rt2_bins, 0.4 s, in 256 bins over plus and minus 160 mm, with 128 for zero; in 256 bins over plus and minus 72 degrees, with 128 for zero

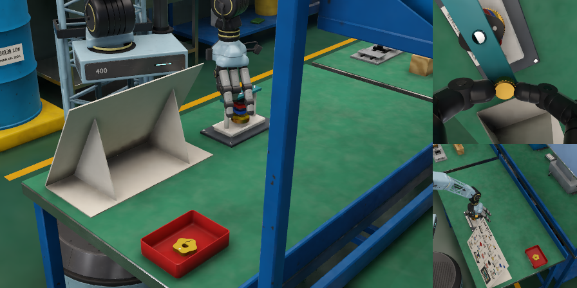R 486 253 975, 2 -1 -100, 100 -1 2, 19, tips 0 -23 157, 30 104 172, 0 20 159, -30 103 172. Base. Camera 1905 -309 1640, -83 31 -47, 34 94 2

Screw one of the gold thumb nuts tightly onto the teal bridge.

0 126 128 128 128 128 62 247 128 128 128 128 123 131 128 128 128 128 124 130 128 128 128
